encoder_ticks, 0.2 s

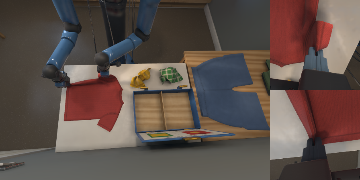R joints 7 -3 101 -1 -102 -106, 402 -257 35, -7 -1 -100, 99 15 -7, 4. L joints -40 -4 110 2 -108 -40, 318 6 76, -5 0 -100, -99 -16 5, 4. Torso joints 729. Base. Camera 695 173 947, -32 4 -95, -10 99 7
2123,2017,3198,2035,887,846,4,1593,1998,3301,2071,823,1591,4,729,0,0,2048

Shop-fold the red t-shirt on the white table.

2114,2046,3171,2027,854,853,1,1632,2034,3278,2083,795,1557,1,729,0,0,2048
